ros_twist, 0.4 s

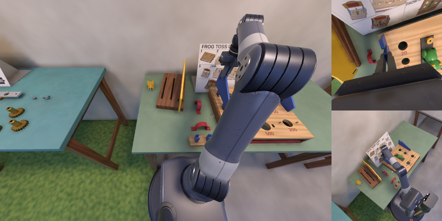R 531 -169 192, 1 -1 -100, 0 -100 1, 8. Base. Head 0 53. Camera 15 153 561, 60 0 -80, 0 -100 0

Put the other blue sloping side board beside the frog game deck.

twist: {linear: {x: -0.003, y: 0.000, z: -0.017}, angular: {x: 0.02, y: 0.02, z: 0.02}}
gripper: {position: 0.000}
cmd_vel: {linear: {x: 0.000, y: 0.000}, angular: {z: 0.000}}
head: {pan: 0.00, tilt: 0.00}
